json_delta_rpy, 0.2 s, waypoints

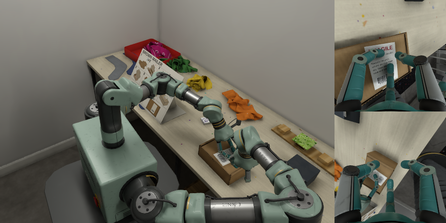R 507 -166 166, 32 7 -95, -95 7 -31, 55, tips 0 -36 146, 31 18 146, -31 18 146. L 581 -31 91, 24 -53 -81, 31 -75 58, 30, tips 0 21 147, 24 -10 148, -19 -10 147. Base. Camera -115 -545 984, 41 65 -63, 86 -51 3

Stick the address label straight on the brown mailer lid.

{"right": {"position": {"x": 14.3, "y": -41.7, "z": 10.6}, "rotation": {"roll": 2.7, "pitch": 7.1, "yaw": -2.3}, "thumb": {"thumb_x": 0.0, "thumb_y": 0.1, "thumb_z": 0.0}, "index": {"index_x": -0.2, "index_y": 0.0, "index_z": 0.0}, "middle": {"middle_x": 0.1, "middle_y": -0.1, "middle_z": 0.0}}, "left": {"position": {"x": -14.7, "y": -0.5, "z": -4.9}, "rotation": {"roll": 0.1, "pitch": 0.8, "yaw": 0.0}, "grip": 0.24, "thumb": {"thumb_x": 0.0, "thumb_y": 0.1, "thumb_z": 0.0}, "index": {"index_x": -2.3, "index_y": -8.8, "index_z": 1.0}, "middle": {"middle_x": -2.7, "middle_y": -2.4, "middle_z": 1.1}}, "base": {"forward": -0.1, "left": 0.0, "turn_left": 0.0}}
